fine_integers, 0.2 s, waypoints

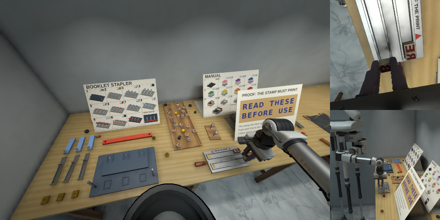R 539 -369 867, -1 0 -100, 97 25 -1, 19. Base. Camera 252 7 1420, 72 6 -69, 8 -100 0
53900,-36922,86718,-19151,-24844,56,1877,0,0,0

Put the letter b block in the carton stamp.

53901,-36922,85518,-19289,-24809,154,0,22,28,-2
